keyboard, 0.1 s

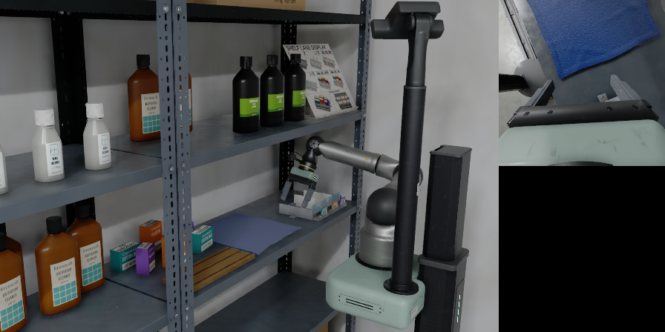R 168 607 1985, -38 88 -28, -60 0 80, 110. Base. Camera 1554, 0 23 97, 100 0 0

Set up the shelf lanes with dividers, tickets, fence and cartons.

> a18 r1 s16 k1 e3 j2
